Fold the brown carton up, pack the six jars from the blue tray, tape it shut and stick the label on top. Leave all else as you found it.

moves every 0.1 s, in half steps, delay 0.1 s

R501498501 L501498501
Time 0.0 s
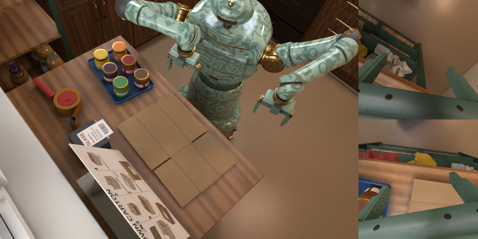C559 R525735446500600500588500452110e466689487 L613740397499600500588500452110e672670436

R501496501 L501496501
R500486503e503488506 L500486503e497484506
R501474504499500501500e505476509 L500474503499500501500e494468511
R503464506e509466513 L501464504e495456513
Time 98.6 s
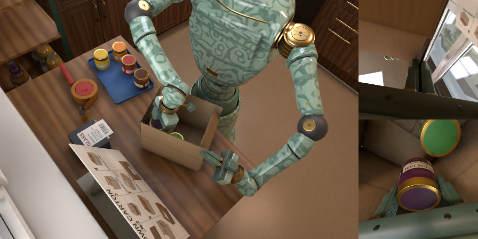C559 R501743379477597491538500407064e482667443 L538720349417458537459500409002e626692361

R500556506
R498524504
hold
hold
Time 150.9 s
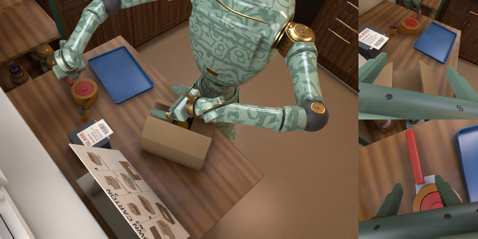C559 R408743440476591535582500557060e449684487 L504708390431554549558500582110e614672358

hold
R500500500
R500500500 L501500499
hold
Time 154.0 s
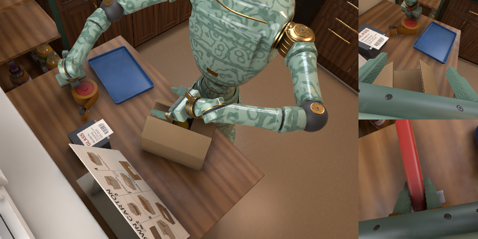C559 R404764447476590535582500557022e451693489 L504708390432554549558500581110e614673358

R501400499
R499400501498502504500
R478408512500504530500
R461418523502506558500
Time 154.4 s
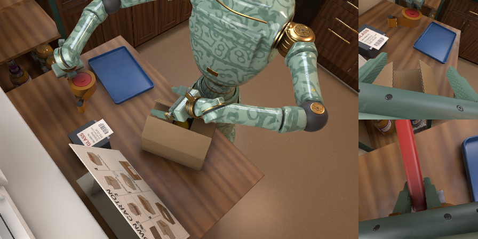C559 R403744447472589535582504557022e448684495 L504708390432554549558500581110e614673358

R454418527502502572500
R457410521498498574500
R463400510495492573500
R468394498495486573500e496482531
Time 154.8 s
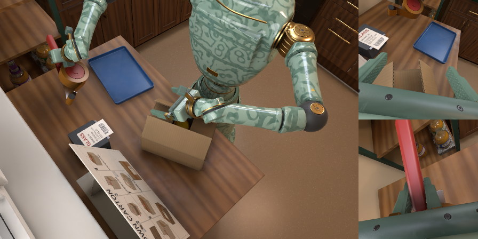C559 R393726452431563536570545555022e446681504 L504708390432554549559500581110e614673358

R475390485495480573500e498484524
R482388473495474571500e498486518
R491390459494466566500
R499394446494458563500
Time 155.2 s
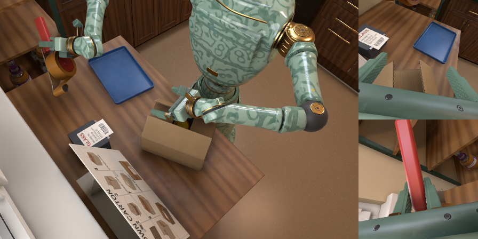C559 R388704448404519521528575560022e445678508 L504708390432554549558500581110e614673358

R509404434497452561500
R518418423501448557500
R527434415505444553500e500478500
R534450408510440548500e500478497
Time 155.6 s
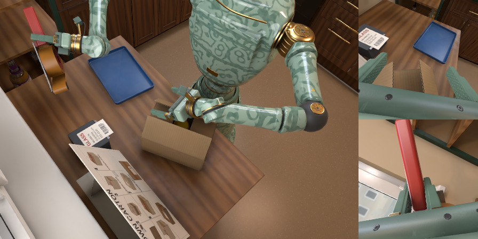C559 R390685434404476487473577558022e445675510 L504708390432554549558500581110e614672358

R543474405514436544500e500480492
R548496405519434540500e499494487
R552520407523434536500e500504489
R555542413529436533500e500522489
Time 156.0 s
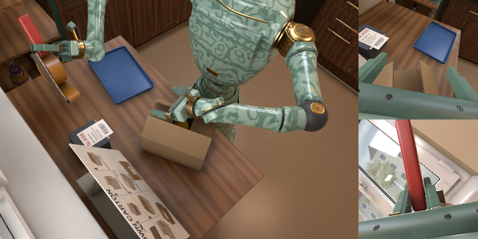C559 R398681416427454450432559544022e445672508 L504708390432554549558500581110e614672358

R558564421534436531500e502528487
R554578435536442527500e502526479
R534554463524464516500
R512522486511486506500
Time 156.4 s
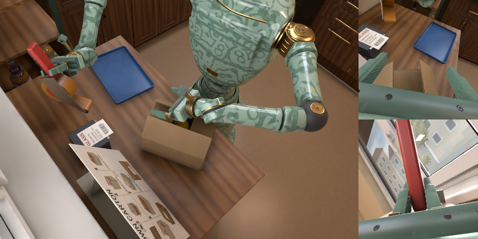C559 R410695398473458413406532514022e446678503 L504708390432554549558500581110e614672358

hold
hold
hold
hold
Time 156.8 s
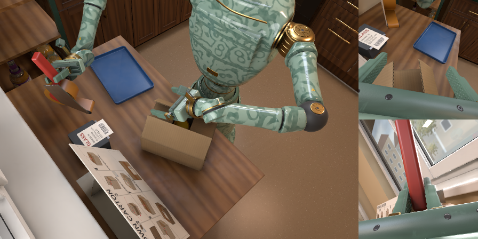C559 R411696397475460412406531512022e446678503 L504708390432554549558500581110e614672358

hold
L503496503
hold
L503498500
hold
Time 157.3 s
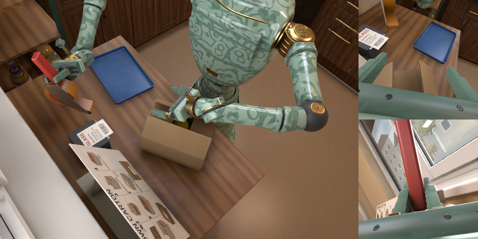C559 R411696397475460412406531512022e446678503 L504708390432554549558500581110e614672358

hold
B500502499
B498509496
B496518492
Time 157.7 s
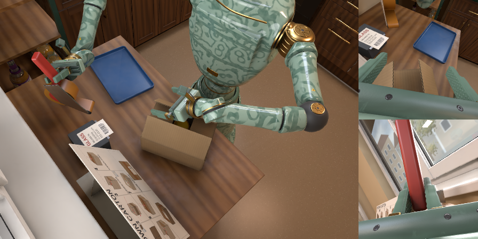C559 R411696398475460412406531513022e447678503 L504708390432554550559500581110e615672357

B495528487
B494536483
B492544480
B491550477
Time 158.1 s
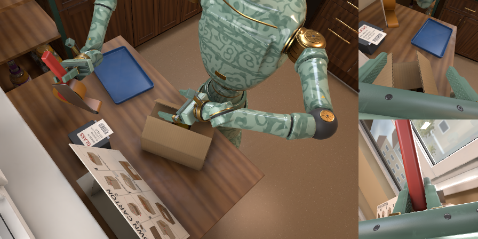C559 R420696399471460413407531517022e461678502 L513708387435554553563500578110e622672349

B490554475
B490557474
B490558473
B490557474
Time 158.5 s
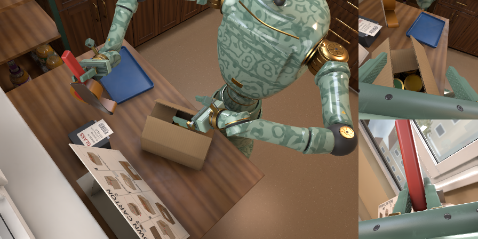C559 R434696400465460415408531523022e478678501 L526708382438554557568500574110e630672339

B491554476
B492549478
B492543480
B493535483
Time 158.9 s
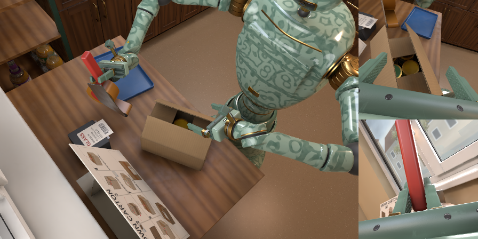C559 R449696400459460418410531530022e504678497 L539708375443554562573500568110e641672322

B495526488
B497517493
hold
hold
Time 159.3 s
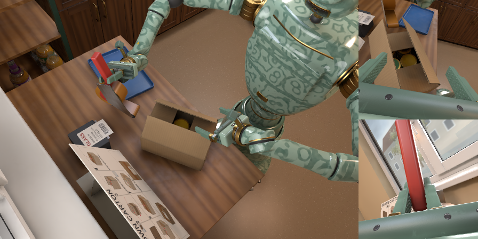C559 R454696400457460419411531533022e511678495 L544708372444554563575500566110e644672317

hold
hold
hold
hold
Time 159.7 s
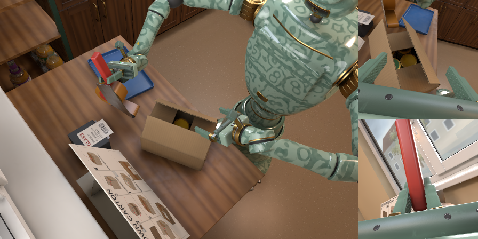C559 R454696400457460419411531533022e511678495 L543708373444554563575500567110e644672317

hold
R513516493499500496500 L496524504492482488500
R526536487497500494500 L491550505482464478500
R529548484496500493500 L491562505478456474500
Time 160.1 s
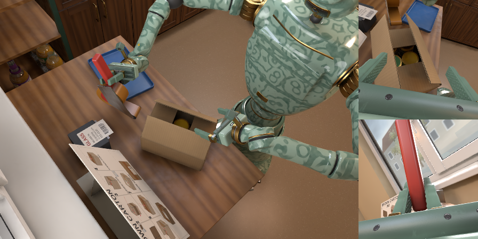C559 R456700398456460420411533532022e511680494 L542714373441562552566499575110e641666319

R526542487497498491500 L494560503480458475500
R517526492499498493500 L499560501488474484500
L501560501
L503560500
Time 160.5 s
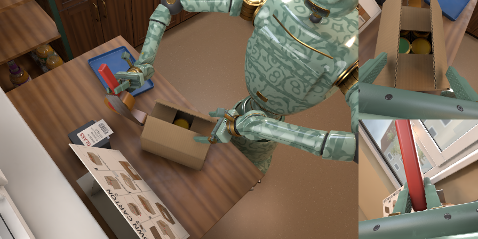C559 R460706397455461420413538531022e511684493 L541726373441573534550500587110e633655324

L501558499
L501552501
R501498499 L503540500
R511498495 L503526500
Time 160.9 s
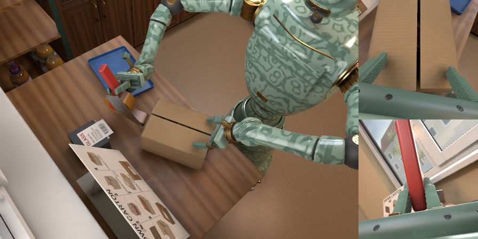C559 R460706397455461420413537531022e511684492 L541735373440572534550500587110e631660324

R524498491 L503518500
R530496488
R529496490
R520498492499500499500
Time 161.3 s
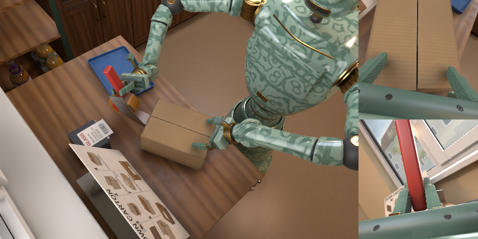C559 R465706395455461420412535532022e511684493 L541735373440572534550500587110e631661324

hold
hold
hold
R504490496496500493504
R504480496e499486501
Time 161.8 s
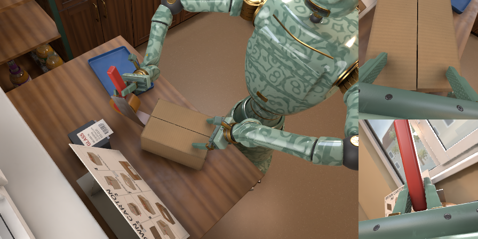C559 R466705395456460420412534532022e511684493 L541735373440572534550500587110e631661324

R503482497
hold
hold
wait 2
R503484497
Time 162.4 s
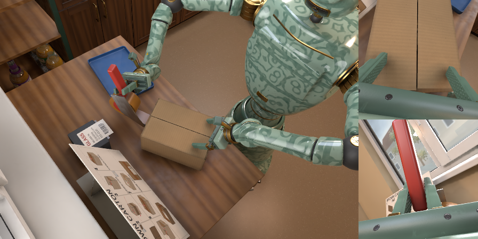C559 R466703395455460420412535532023e511682493 L541735373440572534550500587110e631661324

R503470497
R503462497
R506462497499500496500
R513456493501500504500
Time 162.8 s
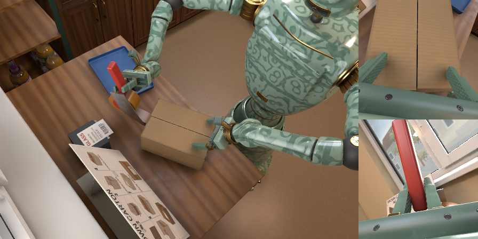C559 R466698394455460420412535532023e511679496 L541735373440572534550500587110e631661324

R527448488505498517500
R557440476513498537500
R589438466520500553500
R616454457522500562500
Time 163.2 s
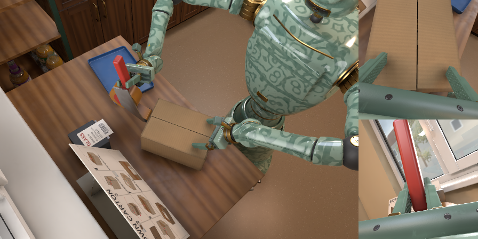C559 R473689392462459417408519533022e511675497 L541735373440572534550500587110e631661324

R632476453522498567500e499490493
R635500450522498567500
R630520452521498563500
R613536457519498556500e495508466
